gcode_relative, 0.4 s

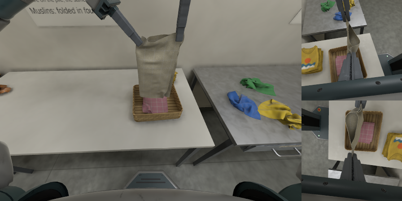R 556 -103 443, -7 0 -100, 100 0 -7, 2. L 555 46 429, -6 -65 -76, -100 2 7, 2. Base. Head 0 49. Camera 134 0 576, 66 0 -75, 0 -100 0

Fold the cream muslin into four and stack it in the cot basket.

T1 G91 G1 X-29.2 Y-1.0 Z-28.1 A0.0 B0.3 C-0.7 S4.5
T2 G91 G1 X-28.1 Y-0.9 Z-29.9 A0.0 B0.0 C-0.7 S0.0
